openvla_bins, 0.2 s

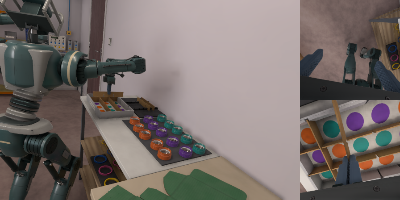R -293 -54 1363, -14 94 30, 43 33 -84, 2. L -758 -318 1296, -15 94 30, 98 17 -6, 110. Base. Camera 499, 15 -94 -30

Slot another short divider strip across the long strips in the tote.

123 135 129 129 121 125 0 128 128 128 128 128 128 255 128 128 128
